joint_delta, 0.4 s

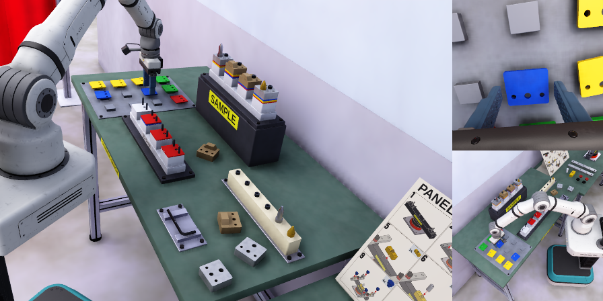R joints -13 54 76 -1 50 49, 696 148 31, 0 -1 -100, 58 82 -1, 65. Torso joints 556. Base. Camera -458 -724 691, 77 35 -53, 48 -87 13

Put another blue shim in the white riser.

R501500502501496498500 B500500500
